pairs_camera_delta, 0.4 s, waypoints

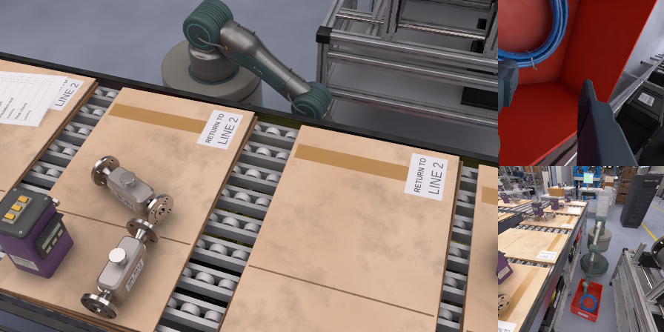R 491 234 2074, 71 67 22, 52 -30 -80, 77. Camera 1975, -6 -65 -76

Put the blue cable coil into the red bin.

position x=-12 y=-17 z=-12
